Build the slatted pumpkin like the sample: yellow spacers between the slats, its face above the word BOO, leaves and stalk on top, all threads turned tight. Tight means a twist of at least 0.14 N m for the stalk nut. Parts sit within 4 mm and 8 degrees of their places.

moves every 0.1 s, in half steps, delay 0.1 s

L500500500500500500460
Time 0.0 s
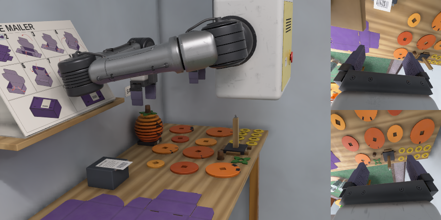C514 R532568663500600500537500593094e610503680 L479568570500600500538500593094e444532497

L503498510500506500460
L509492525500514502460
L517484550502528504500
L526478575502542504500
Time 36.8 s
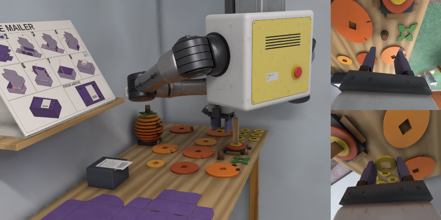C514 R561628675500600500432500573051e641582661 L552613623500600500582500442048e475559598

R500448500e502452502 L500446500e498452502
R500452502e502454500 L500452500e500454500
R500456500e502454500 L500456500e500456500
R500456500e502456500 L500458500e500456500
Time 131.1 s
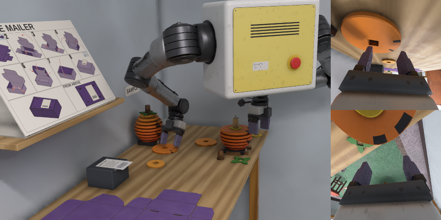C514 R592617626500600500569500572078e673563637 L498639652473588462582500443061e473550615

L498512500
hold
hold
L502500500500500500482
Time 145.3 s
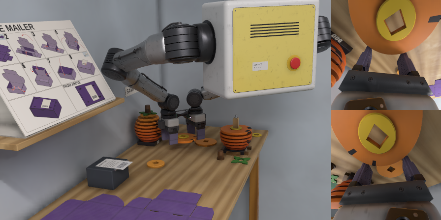C514 R530632667501600501457499590076e605561652 L500631652499600500544500410065e453539605

R563420476 L581420483e515456522
R566420477 L583420483e519454524
R564420478 L581420485e521454523
R566422477 L583420485
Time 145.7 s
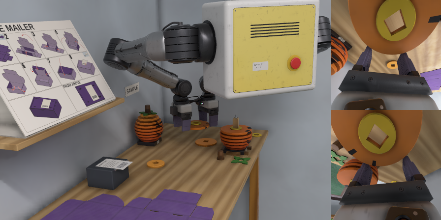C514 R545616663500600501457499590076e622553657 L514616648498600500544500410065e455530609

R569428475 L586426483
R577438474 L592436482
R585460473498498500500 L600458479501500496500
R591480470 L608478476e567498538
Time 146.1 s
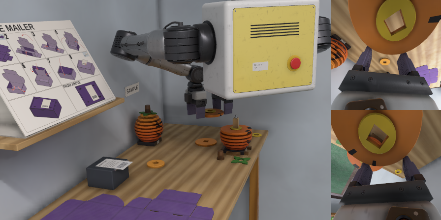C514 R561602659500600501457499590076e640546659 L530602645498600500544500410065e462523614

R593494470 L610494476e576502539
R589500470 L606498478
R569502475 L586500483
R546500480 L561498488
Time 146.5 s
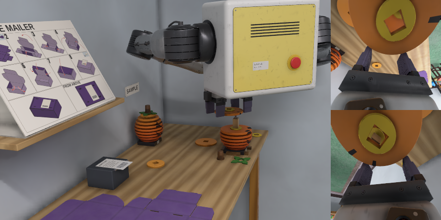C514 R581601655501600501456499590076e659543654 L550601640499600500545500411065e476523622

R519500488 L534498496
hold
hold
hold
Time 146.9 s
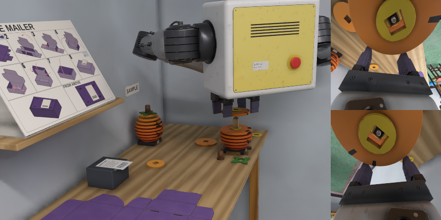C514 R586602653501600501456500590076e666542651 L555602638499600500545500411065e482524624

hold
R493514495498498502500 L510512503
R493528495 L510528501
R493534495 L510532501
R493530495 L508530501502500498500
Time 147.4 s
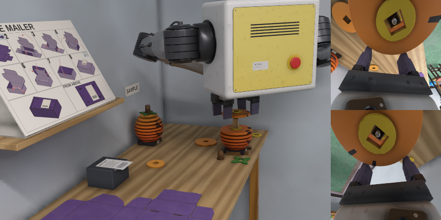C514 R586604653501600501456500590076e666544650 L556604638499600499545500411065e482527624

R492526497499498504500 L508524503
R491524495 L508524503
R493528495e492508501 L508526503
R493532495 L508532503
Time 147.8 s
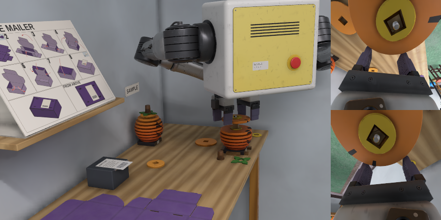C514 R586610653501600501456500590077e665546650 L556610638499600499546500411065e483531624

R491534495 L508534503
R493532495498498502507 L506530501502502498507
R496520497 L504518499
R498506498 L500506500
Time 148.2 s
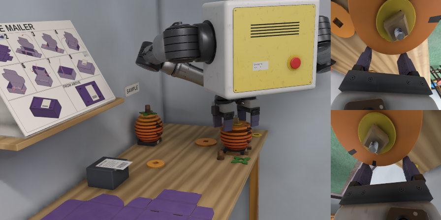C514 R586617653501600501456500590077e664549649 L556617638499600499545500411065e484535623

R500500500 L500500500
hold
hold
hold
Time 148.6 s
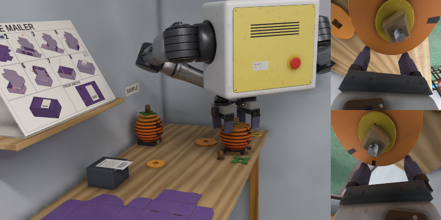C514 R586618653500600500455500589084e664549649 L556618638500600500545500411072e484536623

hold
hold
R507486507 L488484500e488482500
R516476516500500500480 L474474501500502500482e475472497
R524490541 L448488521500504500500e458478489
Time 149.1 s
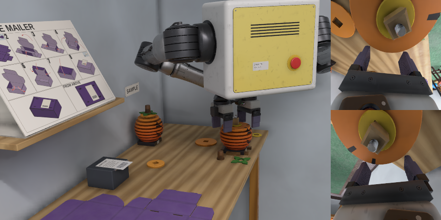C514 R587617654500600500455500589084e665549649 L554616638500600500545500410072e483535623

R530518563 L427512540500508500500e451494482
R537538586 L402528555500512500500e442502475
R541548600500498500500 L391534565500514500500e444506473
R544554609 L384538570500516500500e448510472
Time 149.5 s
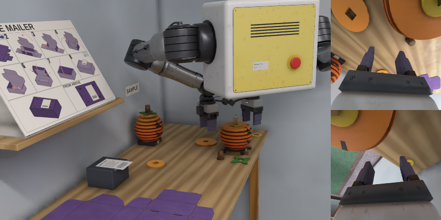C514 R594621668500600500455500589064e668547648 L538619646500600500538500408054e474532620

R544552609 L386538569500516500500e458514475
R543550601502498500500 L390538567500514500500e469520478
R538546592 L395534562500512500500e478520483
R524542561 L419526547500510500500
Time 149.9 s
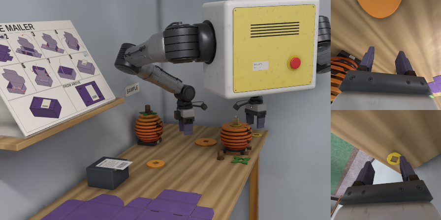C514 R603631690500600500454500589064e665549649 L514627661500600500529500404054e465535614

R512536533 L446518533502508500500
R503522510 L476508515
L492504503
L500500502
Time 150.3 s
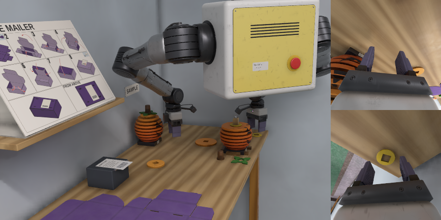C514 R605638696500600500453500588064e660553650 L504630666501600500524500403054e462539612

L500500502
R500500500
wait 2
R500514500
R500530500
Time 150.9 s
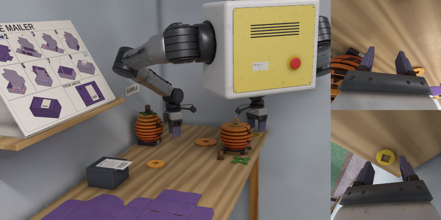C514 R605637696500600500453499588064e660553650 L505630666500600500524500403054e462539612

R500538498
R500534498
R500520500
hold
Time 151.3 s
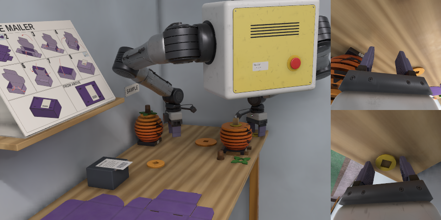C514 R605644696500600500453500588064e658556649 L504630666500600500524500403054e462539612

hold
R500500500500500500483
hold
hold
hold
